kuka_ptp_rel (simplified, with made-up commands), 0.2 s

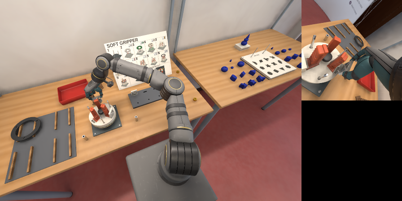R joints 27 83 101 81 -63 71 -37, 496 245 136, 0 0 -100, 0 100 0, 22, tips 13 15 104, 13 62 105, 5 37 53. Torso joints 523. Base. Camera 8 131 662, 55 -23 -80, -38 -93 0

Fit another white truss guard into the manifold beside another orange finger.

PTP_REL {A1 0.24, A2 0.01, A3 -0.39, A4 0.50, A5 0.07, A6 -0.48, A7 0.05}
GRIP(8.0)
